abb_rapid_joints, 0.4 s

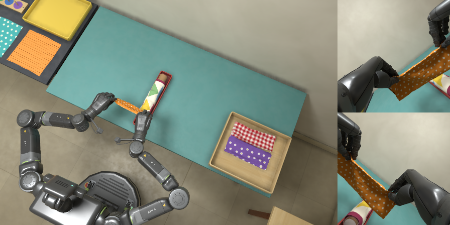R joints 111 46 -95 118 24 -58 82, 602 -95 223, 62 16 -77, 74 20 64, 0, tips 16 33 124, 22 47 125, 4 47 125, -13 47 122, -28 49 109. L joints 91 41 -71 118 22 -67 67, 604 86 221, 62 -15 -77, -75 18 -64, 0, tips 16 -41 125, 22 -54 127, 4 -51 126, -12 -47 122, -28 -49 110. Torso joints 186. Base. Camera 293 -378 1626, 26 11 -96, 43 -90 1
T_ROB_R: MoveAbsJ [110.8,45.9,-94.7,118.3,23.7,-58.0,82.2], vmax, fine, tool0;
T_ROB_R: g_MoveTo 0.0;
T_ROB_R: Set_thumb [15.5,32.6,124.4];
T_ROB_R: Set_index [21.7,46.9,124.5];
T_ROB_R: Set_middle [4.0,46.7,125.4];
T_ROB_R: Set_ring [-12.9,46.9,122.0];
T_ROB_R: Set_little [-27.8,49.1,109.4];
T_ROB_L: MoveAbsJ [90.7,41.4,-70.8,117.6,22.1,-67.1,67.4], vmax, fine, tool0;
T_ROB_L: g_MoveTo 0.0;
T_ROB_L: Set_thumb [15.5,-41.3,125.3];
T_ROB_L: Set_index [21.5,-53.9,126.7];
T_ROB_L: Set_middle [4.2,-51.2,126.0];
T_ROB_L: Set_ring [-12.4,-46.8,121.9];
T_ROB_L: Set_little [-27.7,-48.9,109.6];
Set_torso [186.3];
Set_base [0.0,0.0,0.0];

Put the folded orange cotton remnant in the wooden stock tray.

T_ROB_R: Set_thumb [16.5,48.5,119.3];
T_ROB_R: Set_index [20.4,39.2,121.3];
T_ROB_R: Set_middle [4.6,42.8,123.2];
T_ROB_R: Set_ring [-12.9,47.3,122.0];
T_ROB_R: Set_little [-27.7,49.8,109.4];
T_ROB_L: g_MoveTo 0.6;
T_ROB_L: Set_thumb [16.4,-59.2,118.5];
T_ROB_L: Set_index [20.4,-41.9,121.7];
T_ROB_L: Set_middle [4.1,-46.7,123.2];
T_ROB_L: Set_ring [-12.4,-47.5,121.8];
T_ROB_L: Set_little [-27.6,-49.4,109.6];
Set_base [3.6,-121.1,0.1];
